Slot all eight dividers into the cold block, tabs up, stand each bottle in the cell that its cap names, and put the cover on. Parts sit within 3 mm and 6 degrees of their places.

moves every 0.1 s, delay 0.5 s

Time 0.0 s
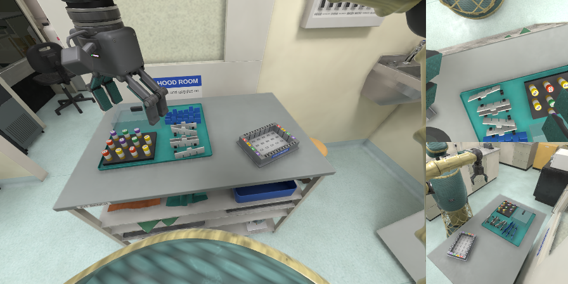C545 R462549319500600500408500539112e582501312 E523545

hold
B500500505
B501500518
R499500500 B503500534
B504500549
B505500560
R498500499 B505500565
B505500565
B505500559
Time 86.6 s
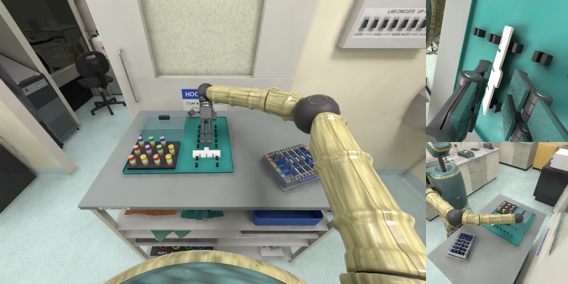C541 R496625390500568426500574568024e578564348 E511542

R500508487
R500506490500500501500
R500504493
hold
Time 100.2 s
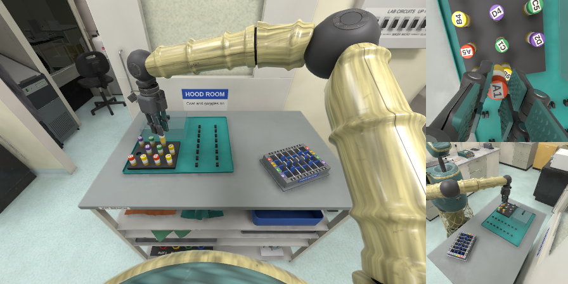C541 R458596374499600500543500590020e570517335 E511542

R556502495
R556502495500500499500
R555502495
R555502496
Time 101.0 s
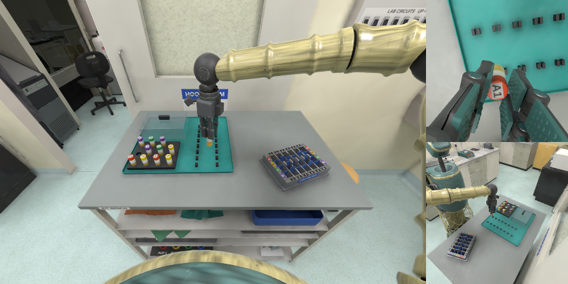C541 R507597369500600501543500590019e614517321 E511542

R554502495
R553503495e538514470
R552505496
R549507496
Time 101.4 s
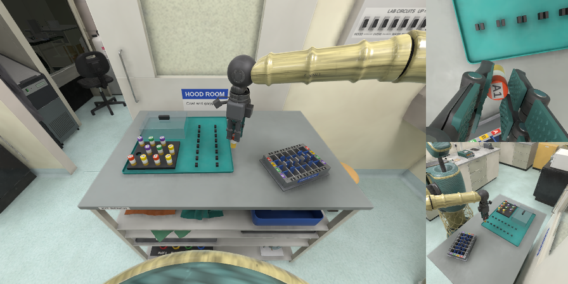C541 R531598367500600500543500590019e634520309 E511542

R540509496
R529510497
R517510499
R507508500
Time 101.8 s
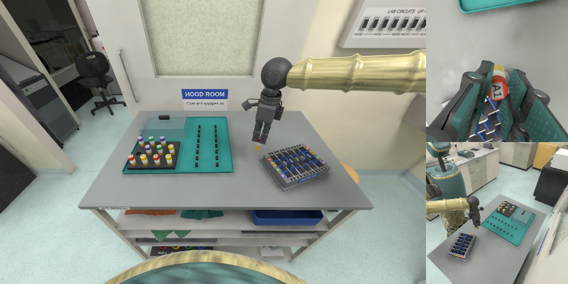C541 R555600365500600500543500590019e651526295 E511542

R502504500
hold
hold
hold
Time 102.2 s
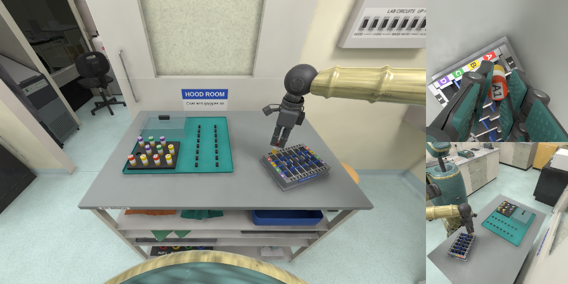C541 R568604364500600500543500590019e659530287 E511542

hold
R499500500
hold
R499500500
hold
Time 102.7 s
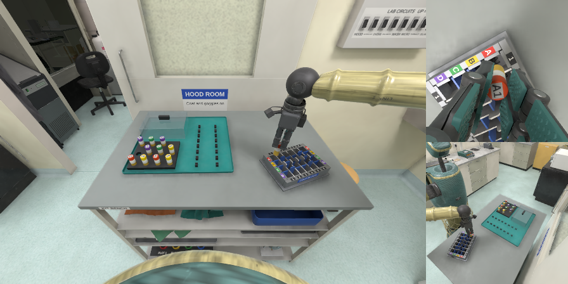C541 R569605364500600500543500590019e660530287 E511542

hold
R499505500
R499510500
R499513500
R499514500
R499515499
R500515499501499500500
R500515500e502510503
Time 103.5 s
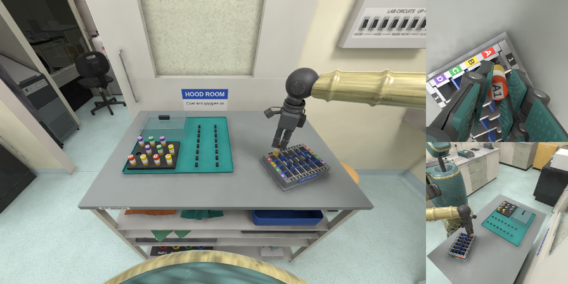C541 R569607364500600500543500590019e660531288 E511542

R499514500
R500511500
R500507500
hold
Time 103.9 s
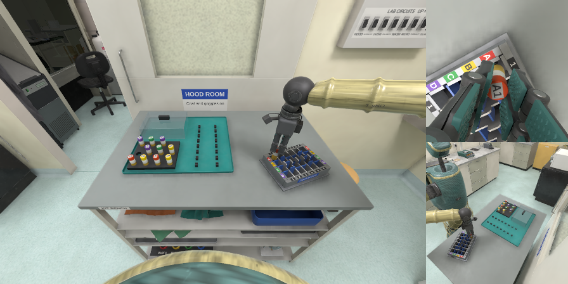C541 R569613363500600500543500590019e660534289 E511542

hold
hold
R499500500500501500510
hold
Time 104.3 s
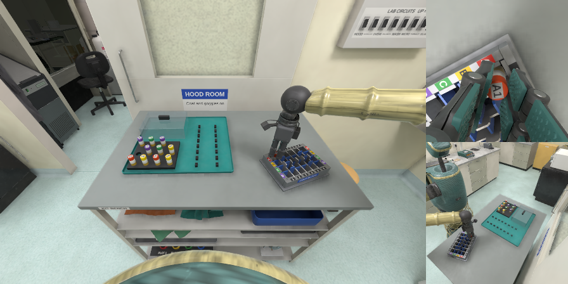C541 R569619363500600501542499591019e660537290 E511542

hold
R500500500
R500496500
R500488500
R490482500
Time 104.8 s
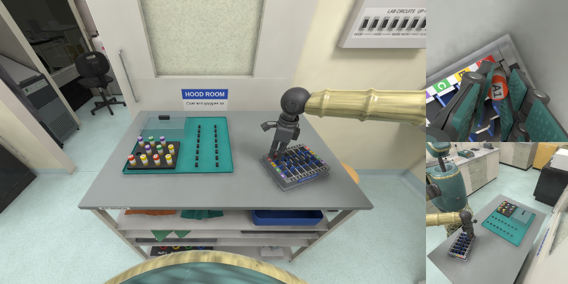C541 R569619364500600501543499590029e660537290 E511542

R474481499
R460484500
R452489499
R449494499e468490531
